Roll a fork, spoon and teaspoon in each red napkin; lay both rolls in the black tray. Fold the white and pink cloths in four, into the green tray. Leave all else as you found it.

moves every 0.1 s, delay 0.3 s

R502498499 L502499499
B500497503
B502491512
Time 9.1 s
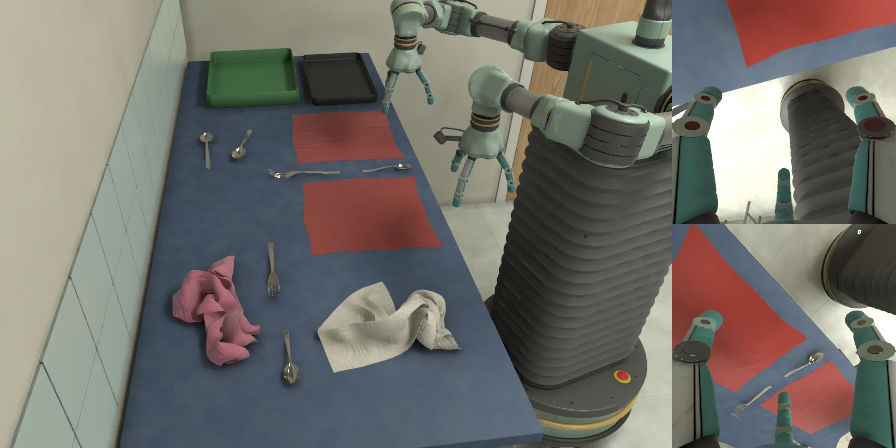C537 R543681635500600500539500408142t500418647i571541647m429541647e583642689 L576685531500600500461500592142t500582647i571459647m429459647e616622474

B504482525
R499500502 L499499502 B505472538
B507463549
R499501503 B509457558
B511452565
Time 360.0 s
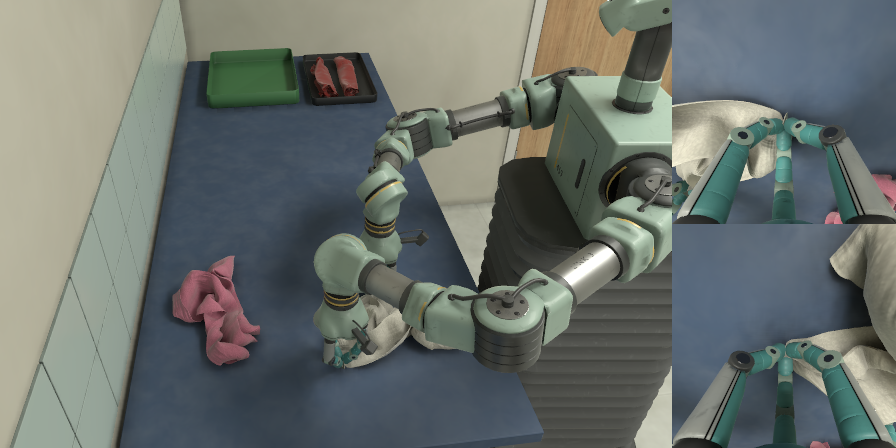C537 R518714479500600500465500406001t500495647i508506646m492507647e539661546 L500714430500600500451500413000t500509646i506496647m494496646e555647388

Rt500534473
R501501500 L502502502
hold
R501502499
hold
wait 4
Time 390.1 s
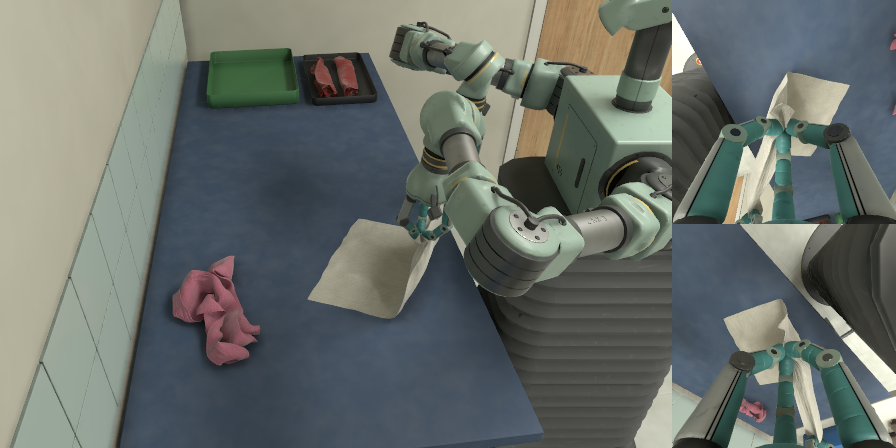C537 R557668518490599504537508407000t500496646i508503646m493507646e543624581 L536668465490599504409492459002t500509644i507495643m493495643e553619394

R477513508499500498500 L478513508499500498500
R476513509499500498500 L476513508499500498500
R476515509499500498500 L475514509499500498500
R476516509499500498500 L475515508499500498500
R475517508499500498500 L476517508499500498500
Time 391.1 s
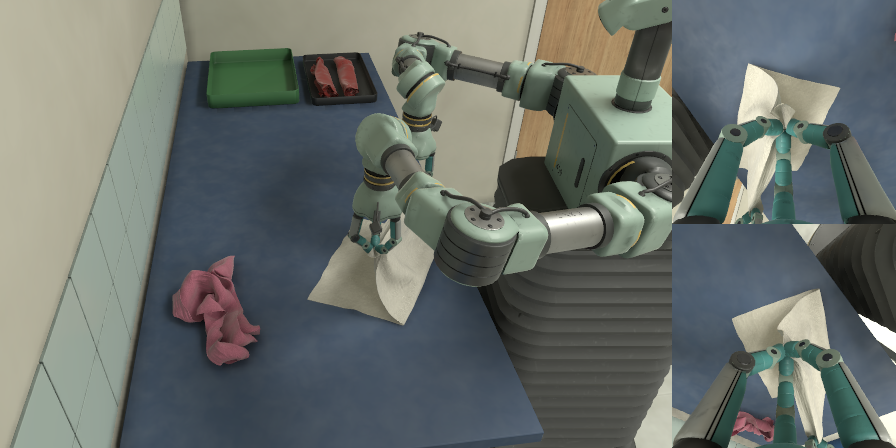C537 R536682525498600501538502407000t500496646i508503646m493507646e546634593 L515682471498600501409498460002t500510644i507495643m493495643e545626407

R486518505500500500500 L486518505
R488518504 L488517504
R489517503 L489517503
R490516503 L490516502
R492514503 L491514502
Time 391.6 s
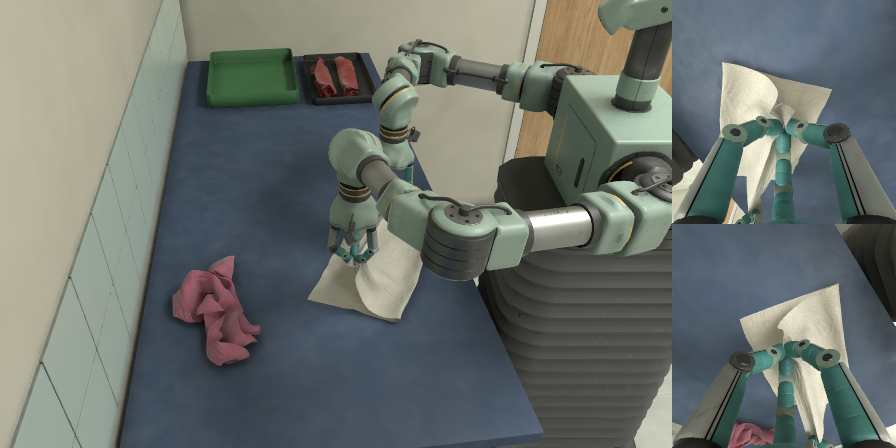C537 R527691528500600500538500407000t500496646i508503646m493507646e547639595 L505691474500600500409500460002t500510644i507495643m493495643e542631414

R493513503 L493513502
R493512502 L494512503
R494511502 L494510502
R496506501 L496506501
hold
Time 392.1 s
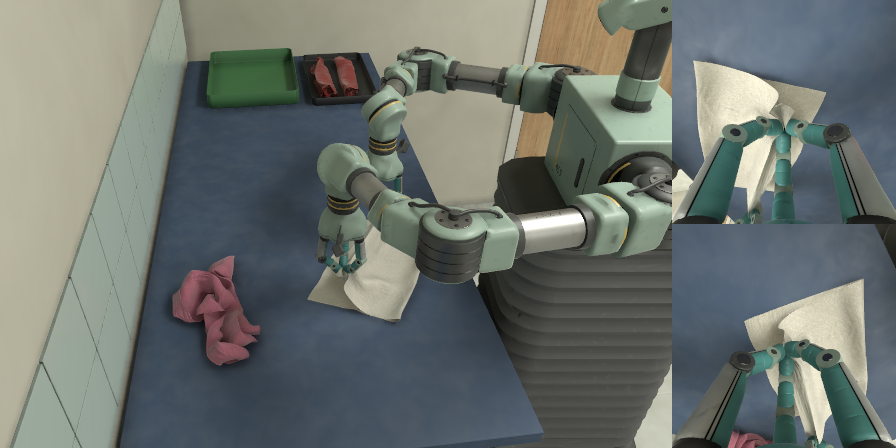C537 R522698530500600500538500407000t500496646i508503646m493507646e548643595 L500698476500600500409500460002t500510644i507495643m493495643e540635418

hold
hold
hold
hold
hold
R502498499
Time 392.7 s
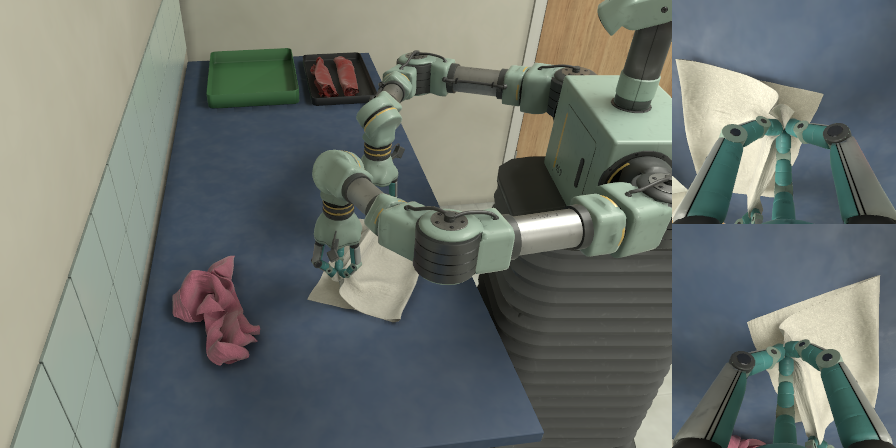C537 R520702530500600500538500407000t500496646i508503646m493507646e548645595 L498702477500600500409500460002t500510644i507495643m493495643e540637419

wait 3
R498502500 L499502500
R496505501 L497505501
R493508502 L495509502
R492510503 L493510503
R491512504 L492512503
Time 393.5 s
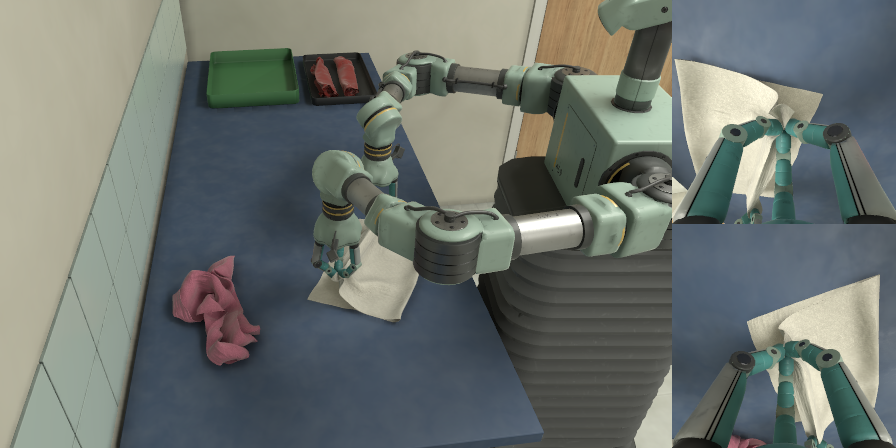C537 R519703530500600500538500407000t500496646i508503646m493507646e548646595 L498702477500600500409500460002t500510644i507495643m493495643e539638420

R490513504 L491513503
R490513503 L492513502
R492513503 L493512502
R494511502 L495511501
R496508502 L496509501
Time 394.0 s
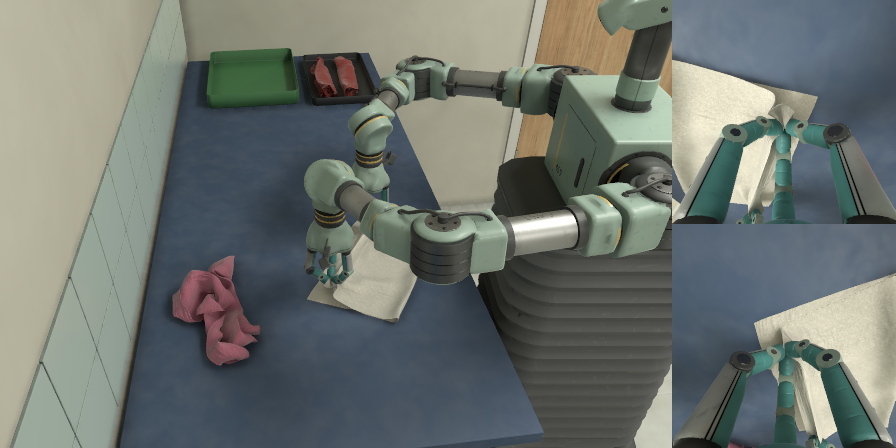C537 R515708532500600500538500407000t500496646i508503646m493507646e548648594 L494708478500600500409500460002t500510644i507495643m493495643e539641423

R498504501
L500501500
hold
hold
R501499500
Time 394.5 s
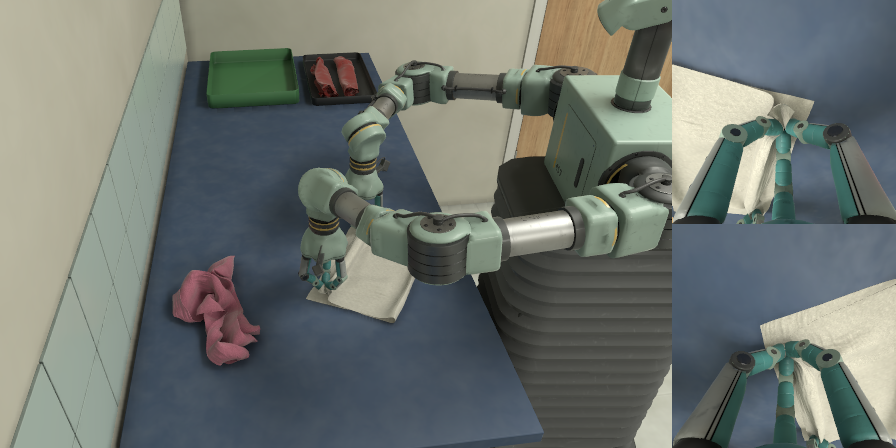C537 R512712533500600500538500407000t500496646i508503646m493507646e548651594 L491712479500600500409500460002t500510644i507495643m493495643e538644426

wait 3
R501499501t500528478i466481467m533478467 Lt500490494i487508491m513508490
R501499502t500505492i486493487m513489487 L501498501t500505500i502499499m499500498
R501499503t500482499i514510499m485506499 L501498502t500522503i519489503m481490503
R501499503t500471501i525517501m475512501 L501498503t500528503i525485504m475486504
Rt500466502i528519503m471515502 Li522487503m477487503
R501497500t500481501i517510502m483509502 Li512493501m488493501
R501496499t500494500i506503500m494503500 L502497499
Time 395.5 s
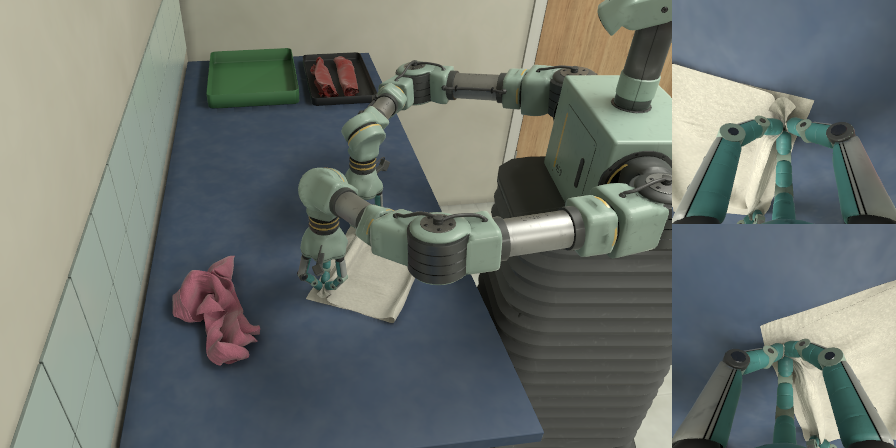C537 R512712533500600500537500407004t500491644i509503643m491507644e548651594 L491712479500600500409500460013t500517644i511493643m489493643e538644426

R501495499 L502496499
R501495499i499499500m501500500 L501495499
R501495499 L501495500
hold
hold
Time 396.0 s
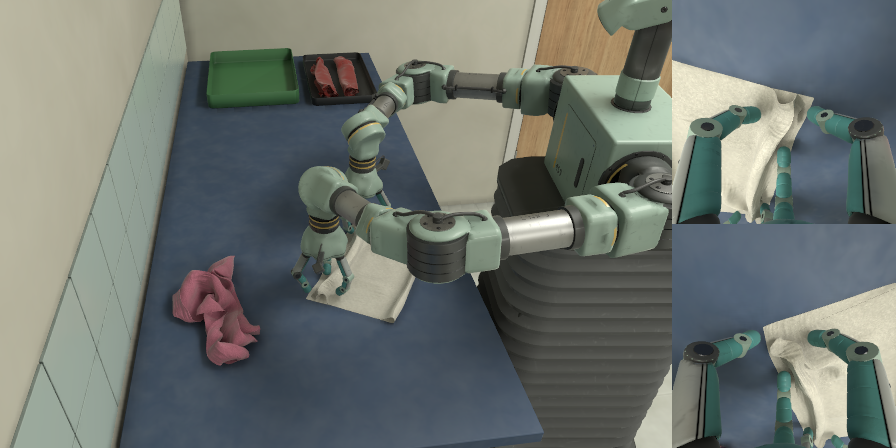C537 R512712534500600500537500407061t500461647i534519646m466519646e548650594 L491712480500600500409500460060t500538647i533481646m467481647e538644427

hold
R501491500 L502492499
R500482500 L502486499
R500476501 L503481498
R500475500 L503480499
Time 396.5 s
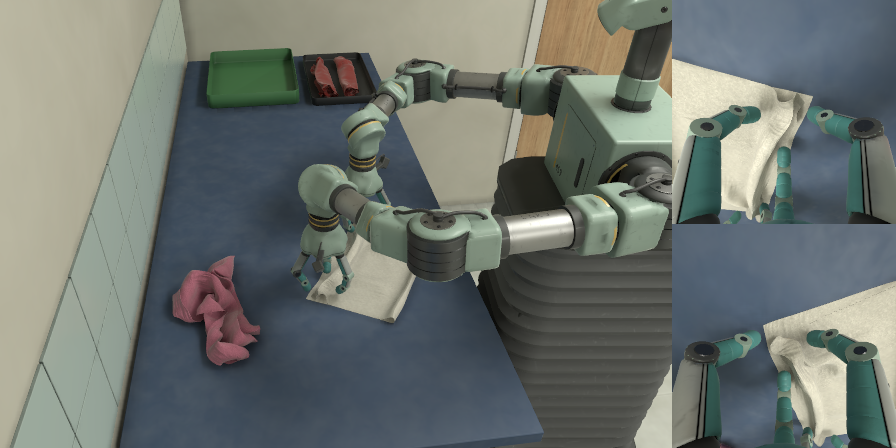C537 R512711534500600500538500407060t500462647i533519646m467519647e548650594 L491711480500600500409500460060t500538647i533481646m467481647e538643427

R499476499500498500500 L504479499500499500500
R497478497500496500500 L506478500
R494483495500493500500 L512480500500498499500
R493488492500490500500 L517482501500497500500
R491492490500488500500 L525487501500496500500
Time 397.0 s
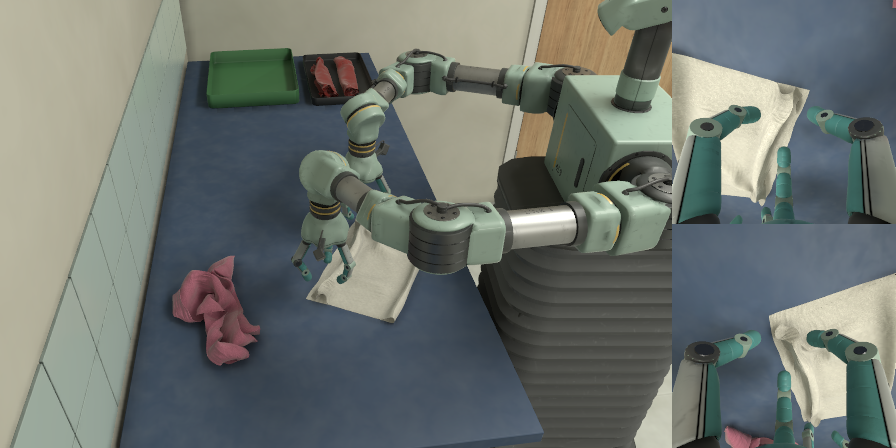C537 R511701534500600500539500408060t500462647i533519646m467519647e547644595 L492703480499600500409499459060t500538647i533481646m467481647e538638426

R490494488500486500500 L530490502500495500500
R489495486500484500500 L535492503501494500500
R488495486500483500500 L537493504500493499500e503504489
R488495486500483500500 L538493503500493499500e503504489
R488495487500483500500 L538493504500493500500e502506492
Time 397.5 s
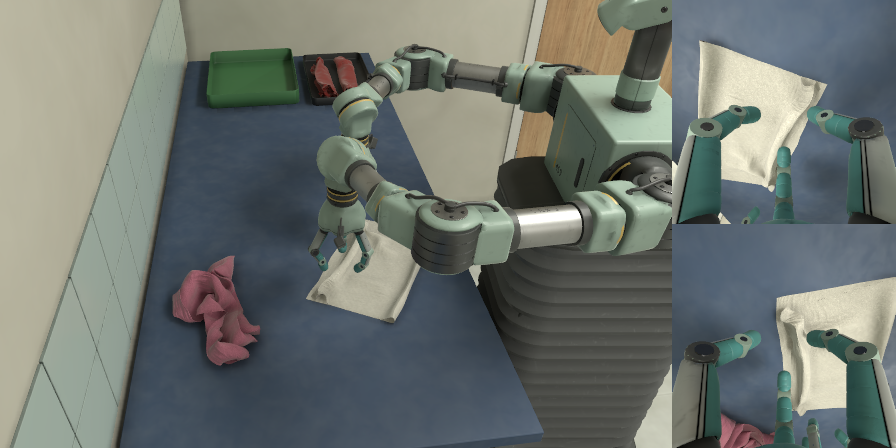C537 R507697530500600500555500416060t500462647i533519646m467519647e545639590 L502696480499600500411499454060t500538647i533481646m467481647e539634421

R488494487500483501500 L538492504500493500500e502504493
R489495487500484501500 L537494504500493500500e502502494
R490496488500485501500 L534494503500494499500e501502497
R491496489500486500500 L532494503500494499500
R491495490500487500500 L529493503500495499500
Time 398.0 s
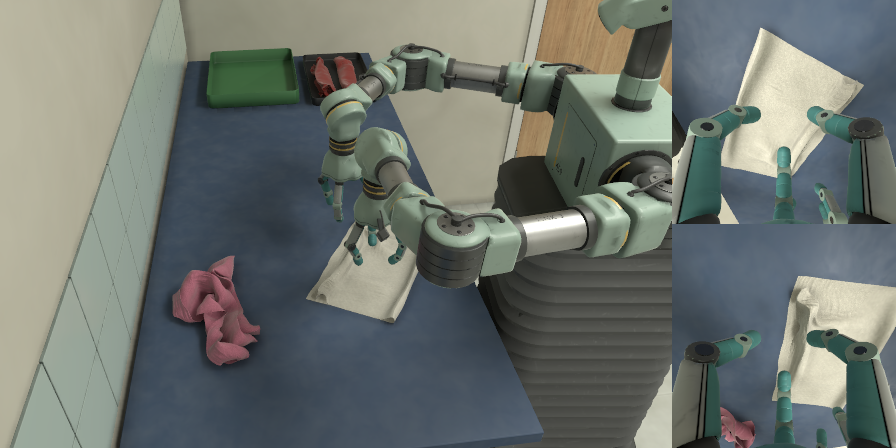C537 R501695524500600500575500434060t500462647i533519646m467519647e542636582 L519694482499600500417499444060t500538647i533481646m467481647e541635416

R492497491500489500500 L527496503500495500500
R493497492500490501500 L524496502500496500500
R494496492500491501500 L522496502500496500500
R495496493500491500500 L520496502500497500500
R496497494500492500500 L517496502500497500500
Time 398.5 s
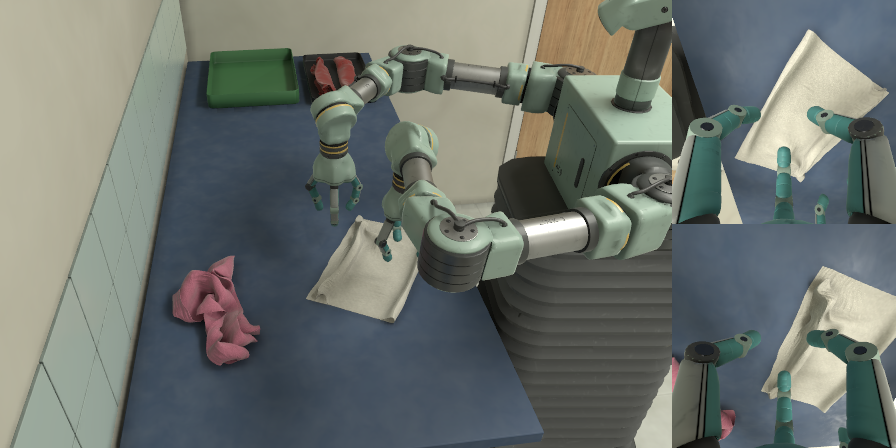C537 R496694519500600500588500453060t500462647i533519646m467519647e539633574 L533691484500600500423500436060t500538647i533481646m467481647e541636414

R498498496 L512497502
hold
hold
hold
hold
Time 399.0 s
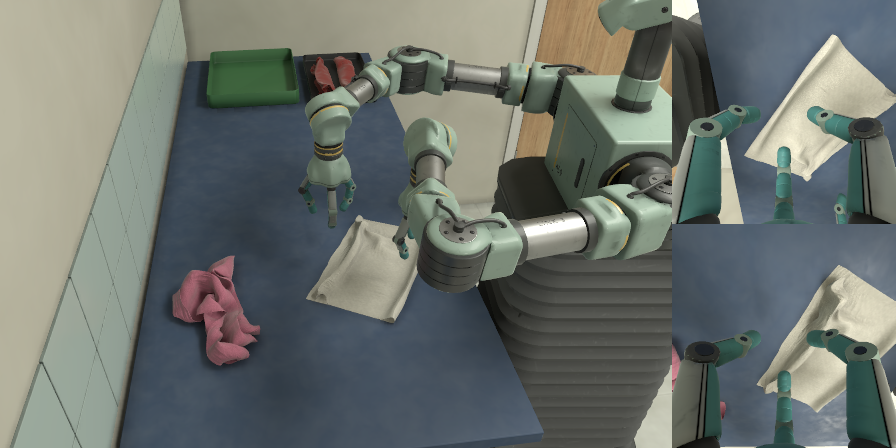C537 R493693516500600500592500462060t500462647i533519646m467519647e539633571 L539690484499600500425499433060t500538647i533481646m467481647e541637415

hold
R502502498 L501503502
R503506495500499500500 L501507504
R504510492 L500512506500501500500
R504512491 L500514508
R505515489500499500500 L500517509500501500500
R505517488 L501519510500501500500
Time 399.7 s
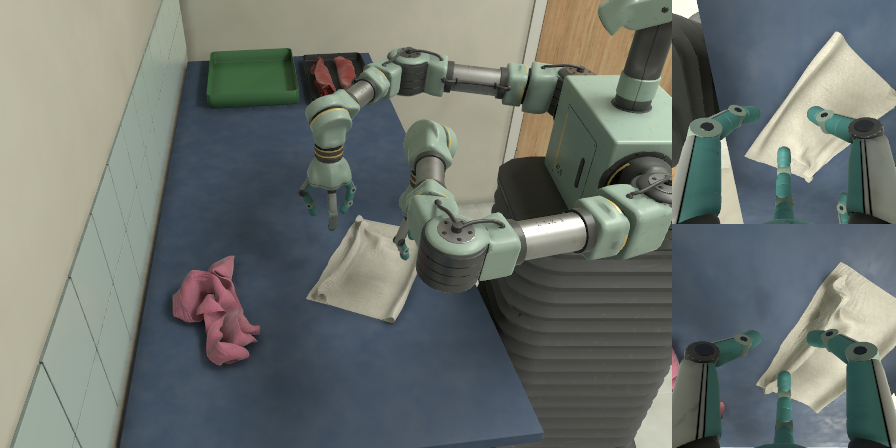C537 R494694515500600500593500462060t500462647i533519646m467519647e539633570 L539692485500600500425500434060t500538647i533481646m467481647e541638416

R506518487499498500500 L501521511500502500500
R506519487 L500522512
R505519488 L500523510
R505520491500499500500 L500523508500501500500
R505519494 L501520504
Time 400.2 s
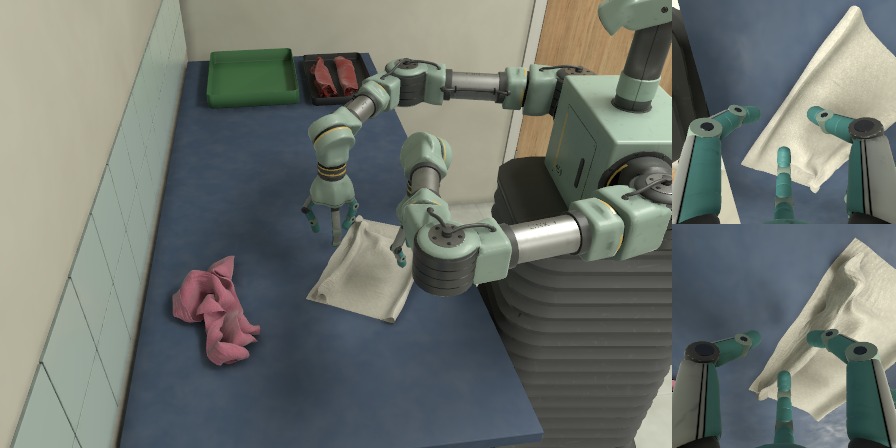C537 R496702510500600500593500464060t500462647i533519646m467519647e538638566 L539701490500600500424500435060t500538647i533481646m467481647e540643420

R505517497 L501517502
R505514499 L501515500
R504511500 L502513500
R503507500 L501507500
hold
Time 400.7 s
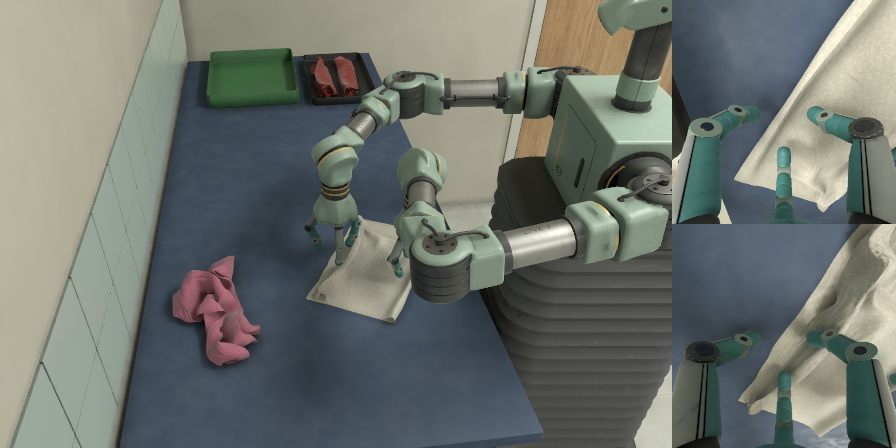C537 R497712506501600500594499465060t500462647i533519646m467519647e538644564 L539711492500600500423500436060t500538647i533481646m467481647e539650423

L501500500
hold
Ri500501501
Rt500504500i497499500m503498500 Lt500496500i497502500m503502500
Rt500512500i490495500m510494500 L501500500500500500500t500488500i490506500m510506500
R502501500t500512500 L500500500t500488500
R502501500t500510500i490495500m510494500 L500500500t500489500i490506500m510506500
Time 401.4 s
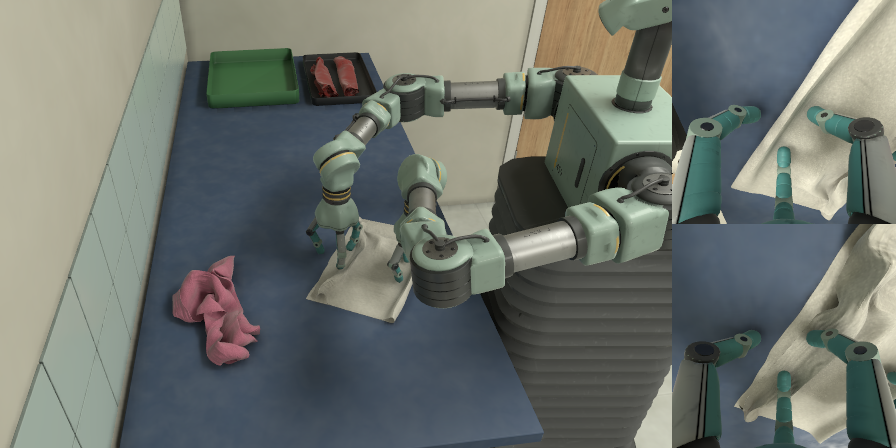C537 R498714506500600500594499465060t500462647i533518646m467519646e538646564 L539714492500600500423500436060t500538647i533481646m467481646e540653423

R502501500i496498500m504498500 L500500500t500492498i491506497m510506497
R503501500i496498500m504498500 L500500501t500484494i481511491m520511491
Rt500502499i498499499m503499499 L499500501t500479490i475514485m525515485
R503501500t500508497i490494496m511494496 Lt500485493i482510490m517510490
Rt500502500i498500500m502500500 L499499501t500495499i494503499m506504498
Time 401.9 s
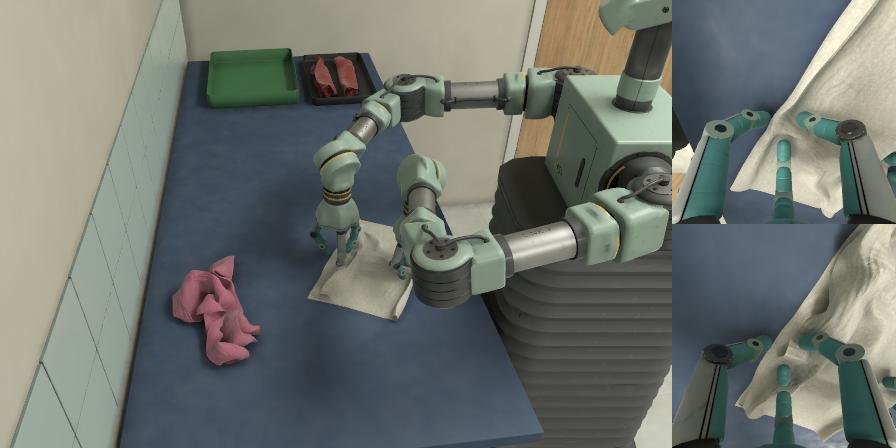C537 R498714506501600500594499465036t500476647i523513646m477513646e538646564 L538714492500600500423500436032t500524646i521488646m479488646e540653423

R503500500t500506498i492496497m508496497 Lt500499501i499500502m502501501
Rt500496502i502502503m497502503 Lt500501501i501499502m499499502
L500499500t500501501i502498502m498499502
Rt500494502i504503503m494504503 Lt500502502i503498503m497498503
R502500500i504503502m495503502 Lt500502502i504498503m496498503
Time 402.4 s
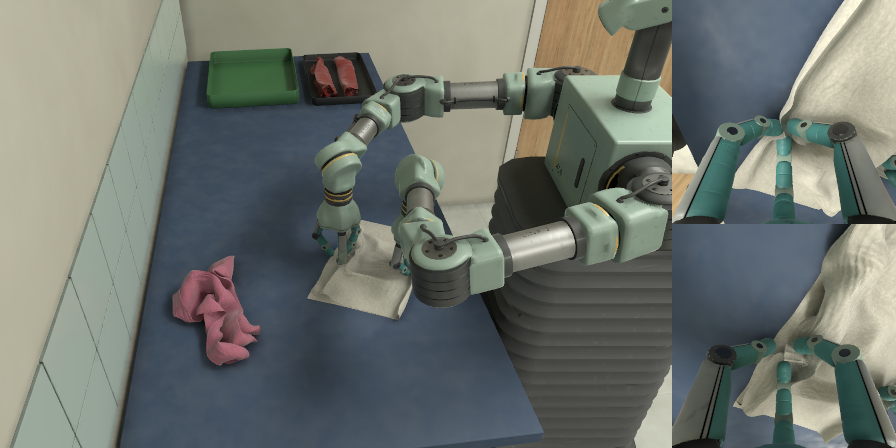C537 R499714506500600500594500465023t500481645i518510644m483510644e538647564 L538714493500600500423500436004t500512643i508496641m492495641e540653423

Rt500499500i504503502m495503502 Li503498502m497498502
Ri504503502m495503502 Lt500501501
Ri505502502 Li502499501m498499501
Ri505502502
Rm496503502 Lt500502501
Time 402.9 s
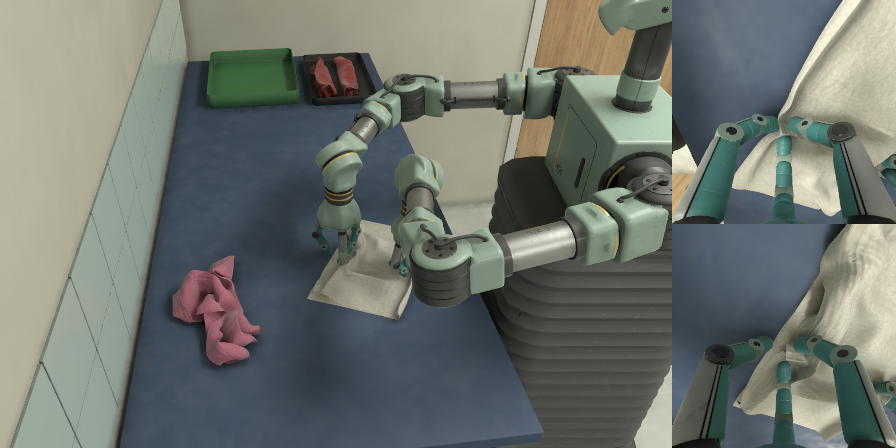C537 R499714506500600500594500465028t500477647i518511646m481511646e538646564 L538714493500600500423500436012t500514645i512493645m488493645e540653423

Ri505503502m496503502 Li501499501m499499501
R502501500t500492500i513507501m488508501 Lt500497499i495503498m504502498
R503501500t500485500i521512501m480512501 L500499500t500490495i486508492m513508492
Ri522512500m479512500 Lt500483491i478513485m521512486
R504501500i518510499m483510499 L500499501t500484491i481511486m519511486
R504501499m489506499 L499499501
R504501499
Ri504502501m495501501
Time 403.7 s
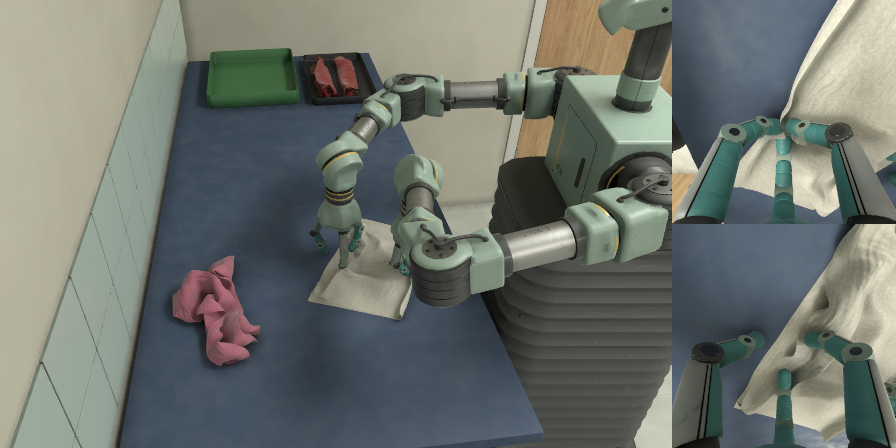C537 R499714506500600500594500465063t500463647i535520647m465521647e538646564 L537714493500600500423500436003t500510643i507496642m492495643e540652423

R503500499i501500501m497500501
R504500499i499499501m499499501
Ri497498501m500498501
R503501499i496498501m502498501
Ri495498501m503498501
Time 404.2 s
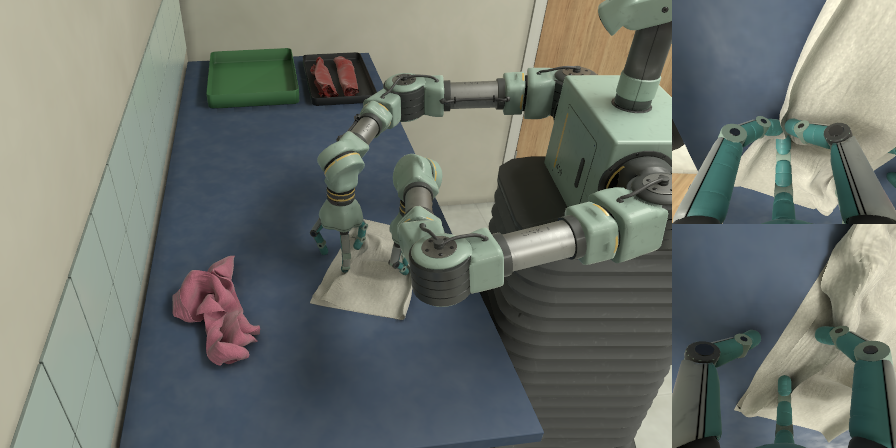C537 R500714506500600500594500465072t500462647i541524646m460523646e538647565 L537714493500600500423500436003t500510643i507496642m492495643e539652423

Ri494498501m504498501
Ri494498501m505498501
Ri494498500m505499500
Rm505499500
Ri496499500m505499500
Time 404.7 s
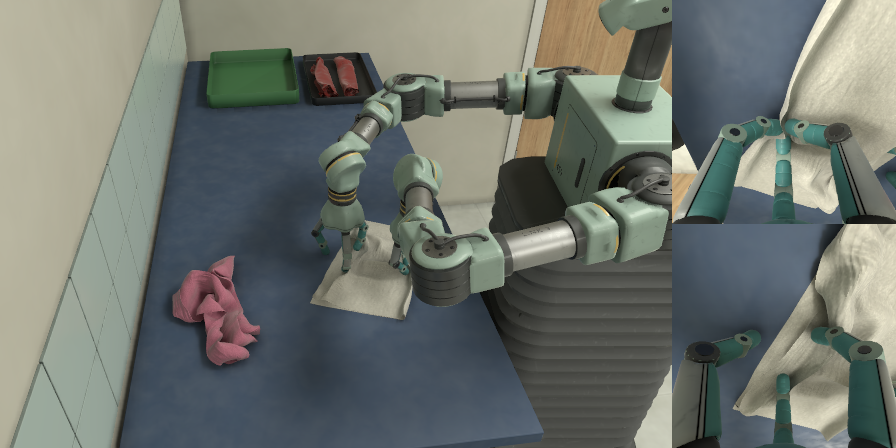C537 R501714505501600500594499465067t500462647i537521647m462520647e538646565 L537714493500600500423500436003t500510643i507496642m492495643e539652423

Ri497499500m504499500
hold
hold
L500500501
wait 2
Rm502500500
Ri499500499m502500499
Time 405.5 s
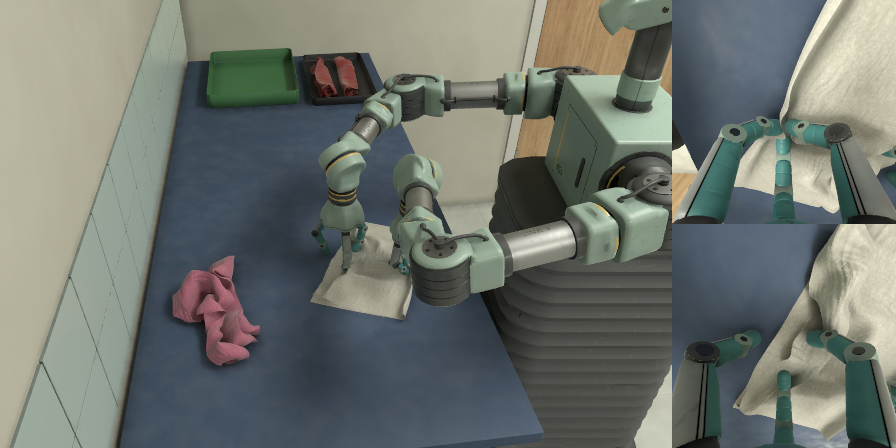C537 R501714505501600499594499465059t500462647i532519647m468519647e538647565 L537714493500600500423500436003t500510643i507496642m492495643e539652423

Rm501500499
hold
Rm500501500
R501500501t500503500i498498501m502499501
R501496501500501501500t500506499i494496499m506496499
R501493500t500514496i484491495m516491495
R499490500500502500500t500520493i476486490m524486490
R496490500500502500500t500496501i505503502m495503502
R491493501
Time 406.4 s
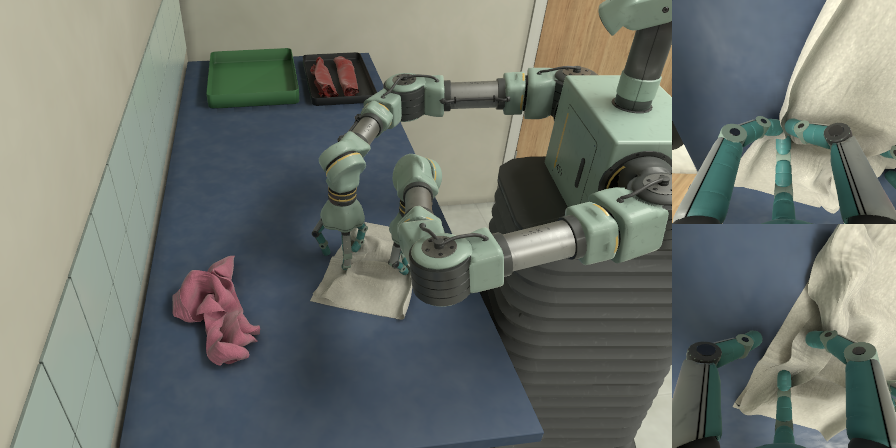C537 R501714505500600500594499465054t500464647i530518646m470518646e538646565 L537714493500600500423500436003t500510643i507496642m492495643e539652424

R487497501
R488502502
R491505501
R496508501
R499508500
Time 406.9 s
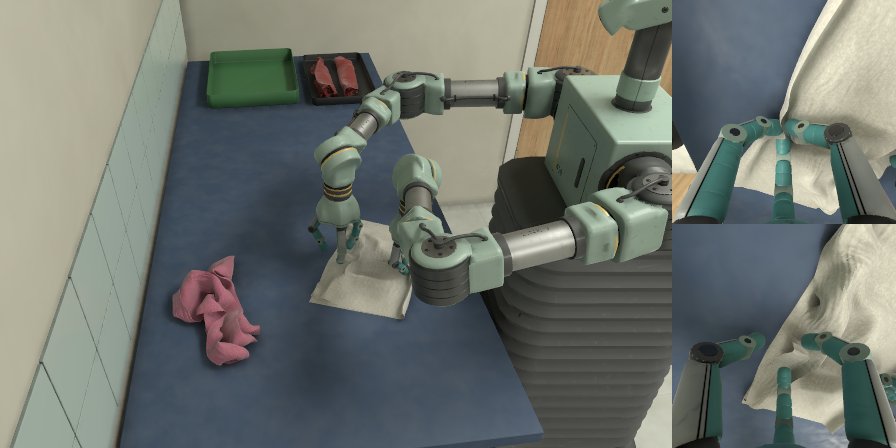C537 R498711505500600500593500463050t500466646i528516646m472516646e538645563 L537714493500600500423500436003t500510643i507496642m492495643e539652424

R501506500
hold
hold
R502502500t500504500i497498500m503498500
R503502500t500512500i490494500m510494500
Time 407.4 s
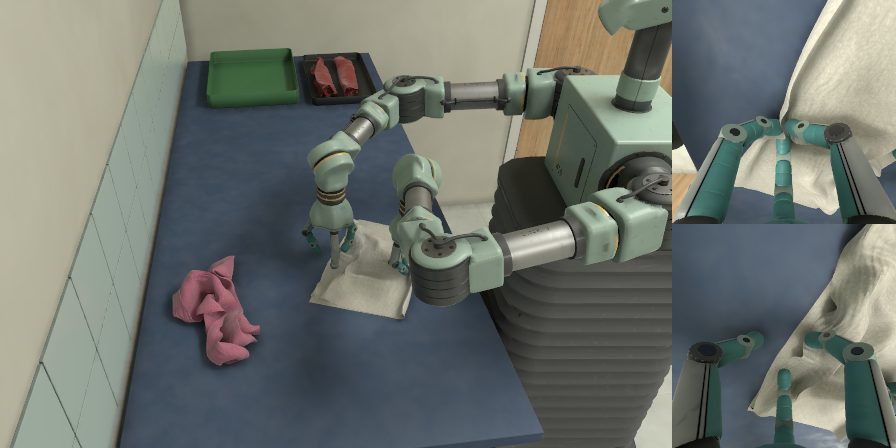C537 R495714506500600499593500463053t500465646i530518646m470518646e537646562 L537714493500600500423500436003t500510643i507496642m492495643e539652424

R504502500
R504502500t500510500i490495500m510494500
R504502500t500505500i496498500m504498500
R503502500t500503500i496498500m504498500
R503502500t500502499m503500499
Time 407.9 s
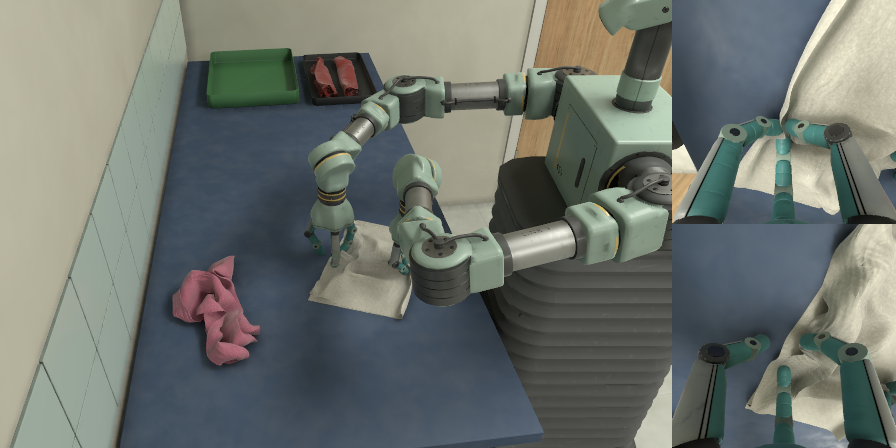C537 R495714505500600499593499463037t500475646i524514646m476513646e537646562 L537714493500600500423500436003t500510643i507496642m492495643e539652424

R504502500t500508497i490495496m511495496
R504502499t500501500i499500500m502500500
R504501499t500506498i493496497m508496497
Rt500496502i503502503m496503503
hold
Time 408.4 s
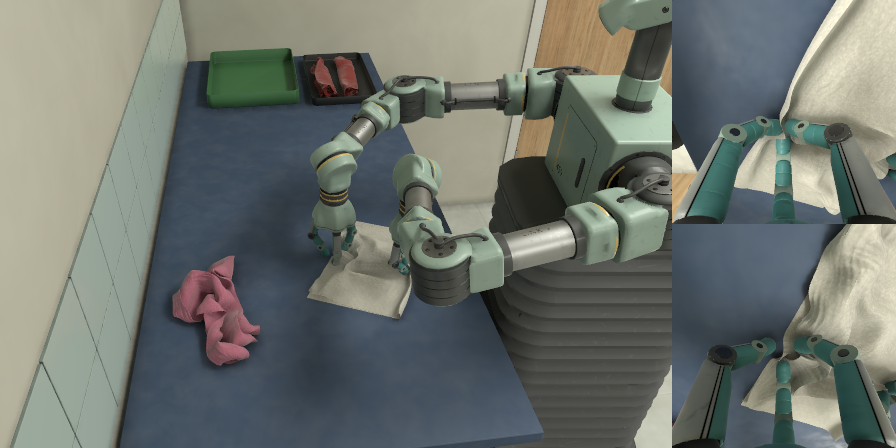C537 R496714505500600499593500463021t500482645i517509645m484509645e538646562 L537714493500600500423500436003t500510643i507496642m492495643e539652424

Rt500495502i505504504m493505504
Rt500497501
Rm494504503
Ri505503502m495504502
Rt500505500i499500502m501500502
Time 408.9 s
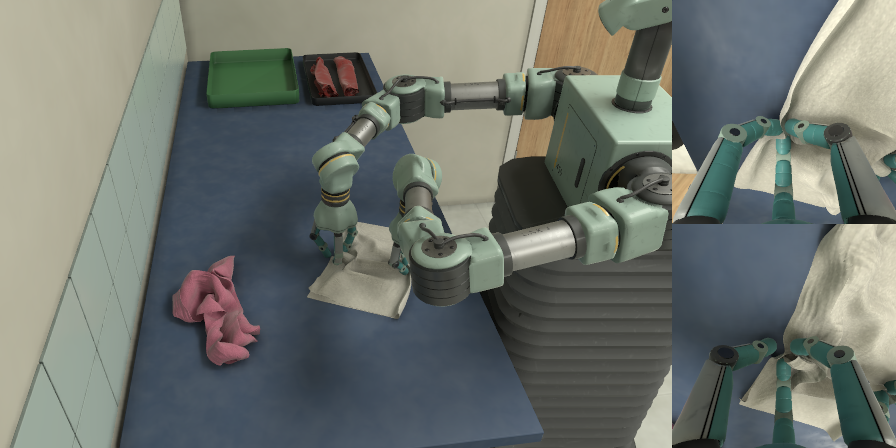C537 R497714505500600499593500463020t500481646i515508645m485508646e538646562 L537714493500600500423500436003t500510643i507496642m492495643e539652424

Ri497499501m503498501
R503502500t500506499i496498500m504498500
R504503500501500500500t500506500i495497500m505497500
Rt500505500i495498500m505498500
R503502500t500505500i496498500m505499500
R503502500t500505500i495498500m505498500
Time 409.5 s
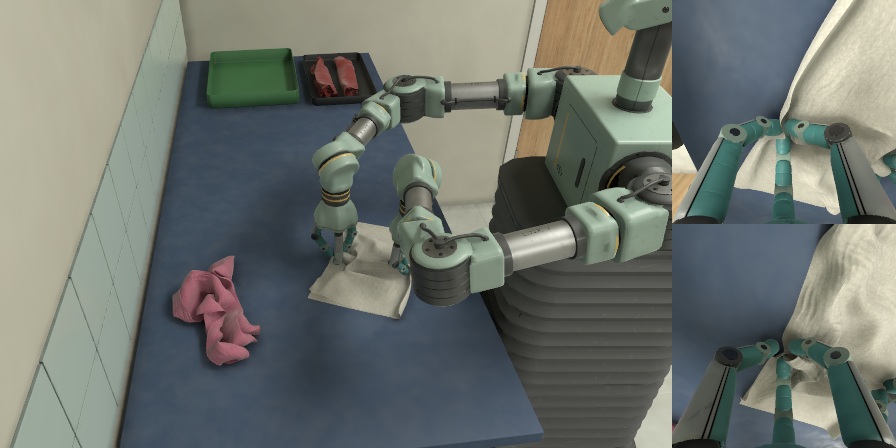C537 R497714504500600499593500463014t500486646i513507646m487507647e538646562 L537714493500600500423500436003t500510643i507496642m492495643e539652424

Rt500506500i495498500m501501500
Rt500506500i495498500
R503503501t500503499i495498500
Rt500501499i495497500
Ri494497500
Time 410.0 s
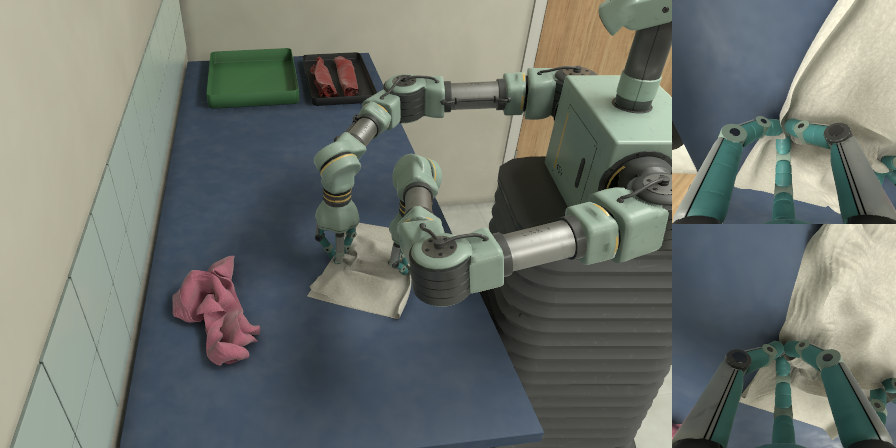C537 R498713504500600500593500463003t500492648i508504647m489505647e538646562 L537714493500600500423500436003t500510643i507496642m492495643e539652424

Rt500507497i494497496m506498497
Rt500516491i484491488m516492490
Rt500523486i476486479m525487482
Rt500524485i474485477m527485480
Ri474485478
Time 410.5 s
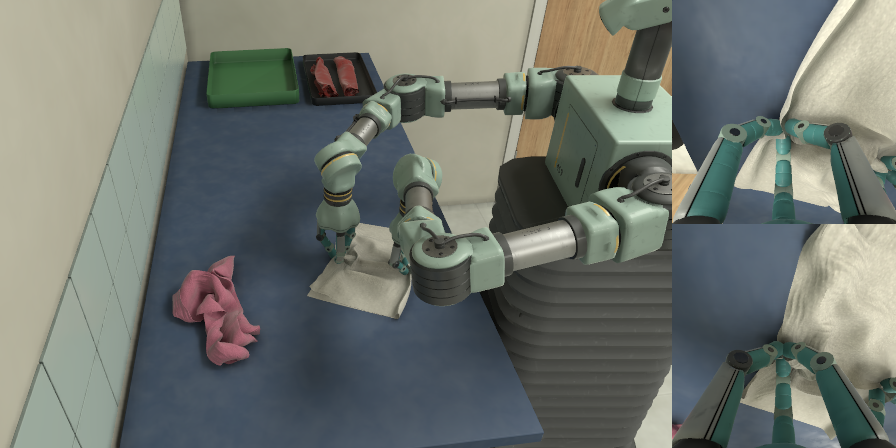C537 R498713505500600500593500463001t500493648i505502647m489505647e538646562 L537714493500600500423500436003t500510643i507496642m492495643e539652424

L501499500
R502498500 L501495500
R502493500 L501491500
R501487500 L501486500
R501482500m526485481 L501482500
R502478500 L501478500
R502477500e500492499 L502477500
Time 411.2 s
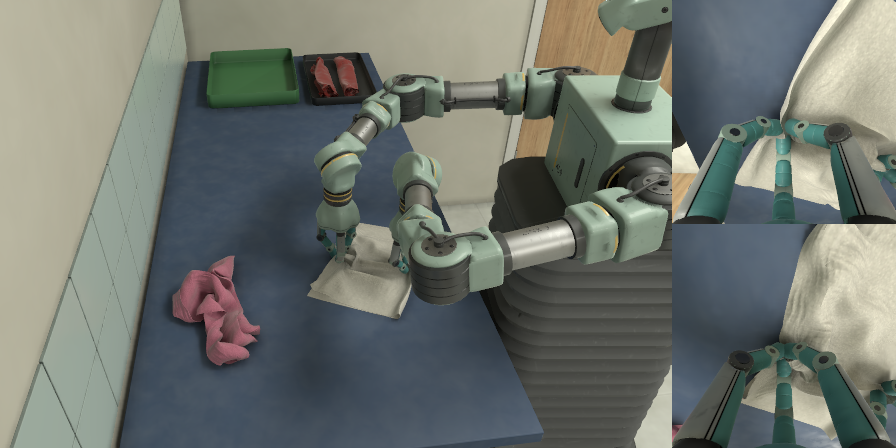C537 R498713504500600500593500463000t500494647i505503647m490506646e538646562 L537713493500600500423500436002t500510643i507496642m492495642e539652424

R501477500e500491499 L501478500
R501480500 L501480500
R501483500 L501484500
R501485500 L501485500
R501490500 L501491500
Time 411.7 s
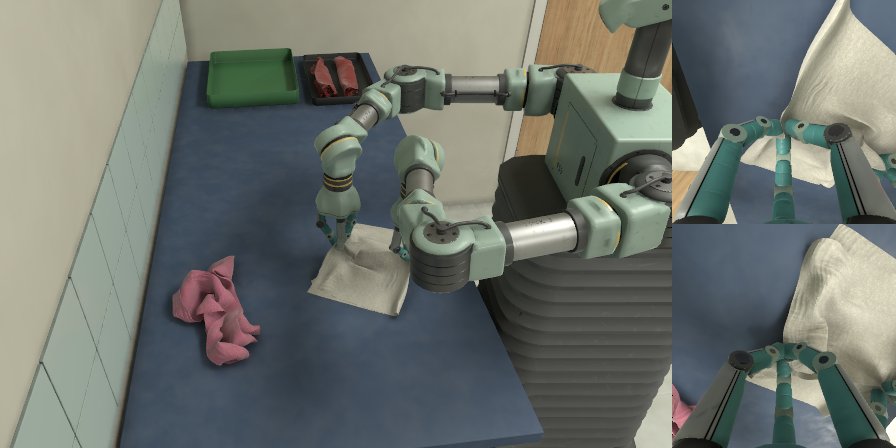C537 R498703504500600500593500463000t500494647i505503647m490506646e537641563 L537703493500600500423500436002t500510643i507496642m492495642e539645423

hold
L501498500
hold
hold
R501494500 L501494500
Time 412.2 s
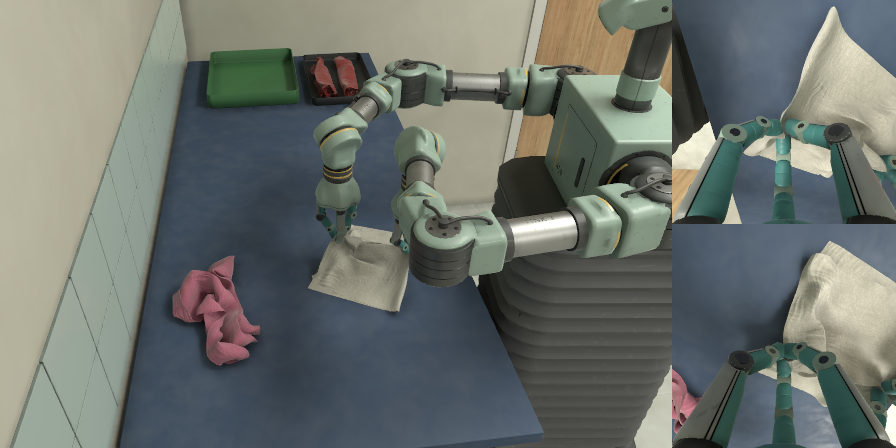C537 R498699504500600500593500463000t500494647i505503647m490506646e537637563 L537699493500600500423500436002t500510643i507496642m492495642e538642423

R502489500 L501489500
R502486500 L501485500
R502485501 L502485500
R501484501 L502484500
R501483500 L501483500
R501482500 L501481500
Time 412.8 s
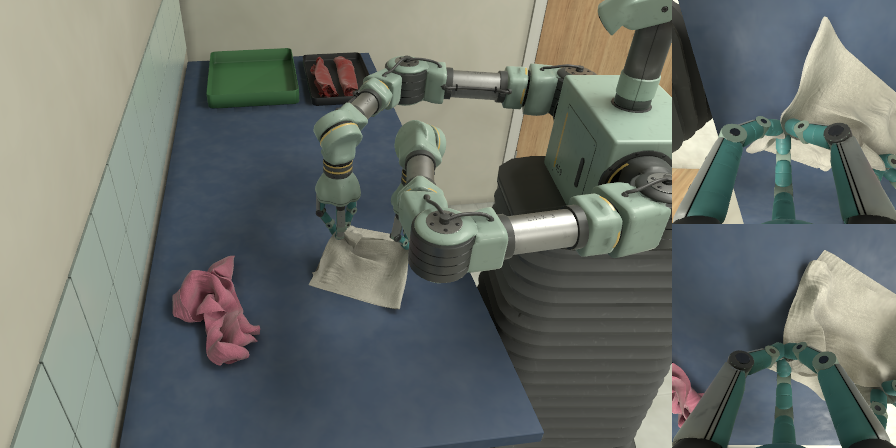C537 R498696504500600500593500463000t500494647i505503647m490506646e537636563 L537696493500600500423500436002t500510643i507496642m492495642e538640423

R501480500 L501479500
R501478500 L501477501
R501476500 L501476501
R501476501 L500475501
R499474502 L499474502501500500500
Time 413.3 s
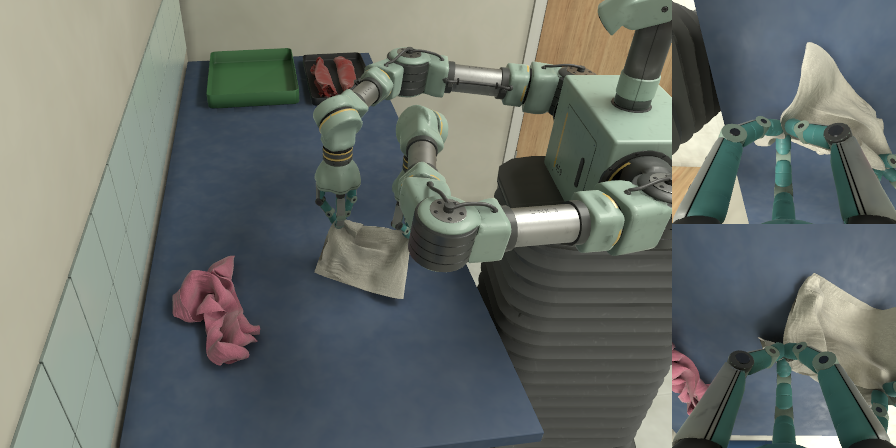C537 R498688504500600500593500463000t500494647i505503647m490506646e538631563 L537687493500600500423500436002t500510643i507496642m492495642e539635424

R496475504500499501500 L495475505502499501500
R493476506500499502500 L491477509503498502500
R488478510500498504500 L486478513504498503500
R483479513499498505500 L483480516505498503500
R479481516499497506500 L480481519506498503500
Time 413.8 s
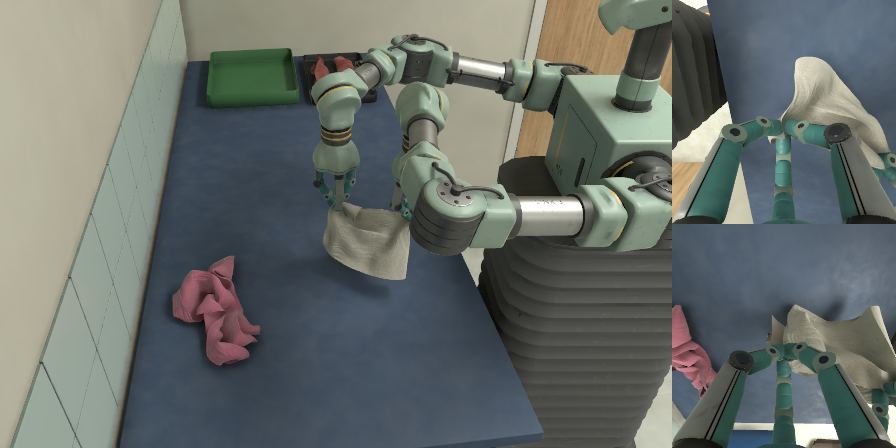C537 R497677505499600500593501464000t500494647i505503647m490506646e539623562 L535677494499600502424501436002t500510643i507496642m492495642e539627424

R477482518499497506500 L477482521507497504500
R476483519500497506500 L476483522508497504500
R475483519500497507500 L476485522508497504500
R474486520501497507500 L475488523508497504500
R474490521501497508500 L475491524508497504500
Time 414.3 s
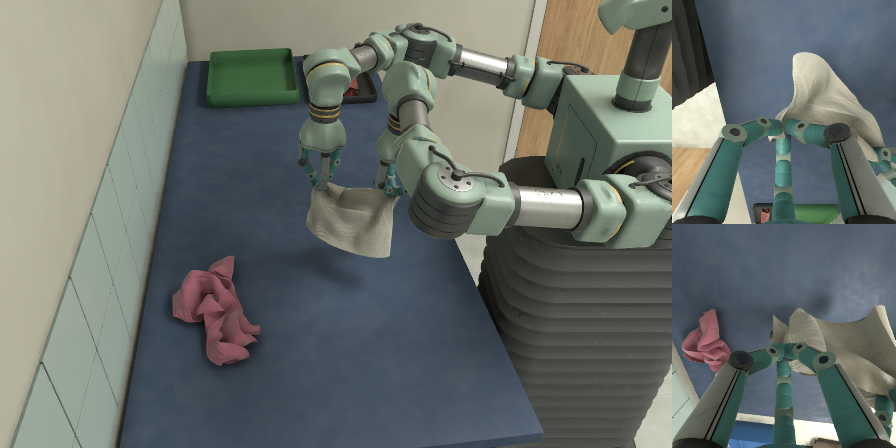C537 R487669512492600499594507467000t500494647i505503647m490506646e540618564 L526668503494599510426503433002t500510643i507496642m492495642e539623428

R474493522502497508500 L475494525508497503500
R475495522502497508500 L475496525507497503500
R476496522502497508500 L476496525507497503500
R477497522502498508500 L477496524507497503500
R478497521502498508500 L478497523507498503500
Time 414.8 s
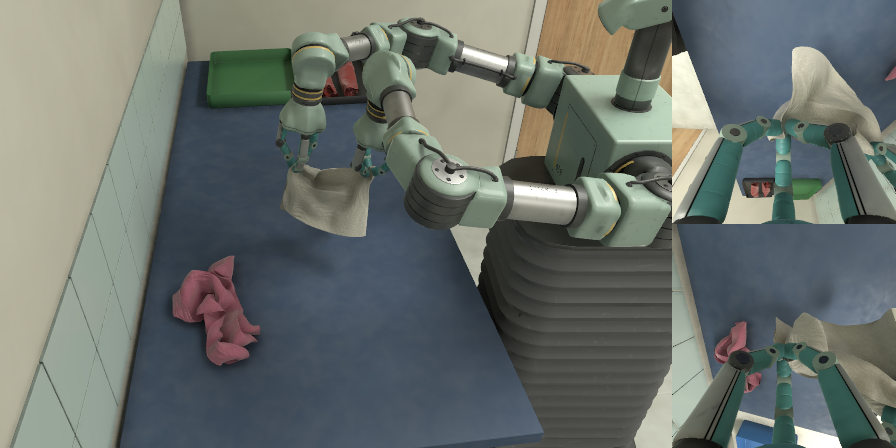C537 R474664521480598500594519472000t500494647i505503647m490506646e541615566 L513664514489597522429508430002t500510643i507496642m492495642e538624435

R479497519502498508500 L479498522507498503500
R480497518502498507500 L480498520507498503500
R481498517502498507500 L481497519506497503500
R483498516502498506500 L483497518506498502500
R484498514501498506500 L485497517505498502500
